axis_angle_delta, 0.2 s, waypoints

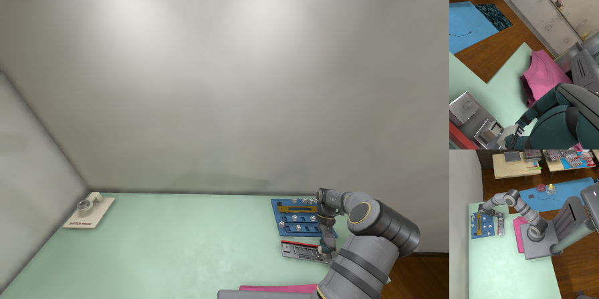R 336 -229 867, -3 2 -100, -99 11 3, 4, tips 13 26 104, 13 49 105, 5 38 53. Base. Camera 27 161 1577, 81 3 -58, 3 -100 0

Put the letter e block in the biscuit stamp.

position: 0.0 -0.1 -0.6; rotation: -0.39 0.91 -0.11 0.1; gripper: 0.0; thumb: 0.1 1.1 -0.4; index: 0.2 -1.0 -0.3; middle: 0.0 -0.1 0.1
base: 0.0 0.0 0.0
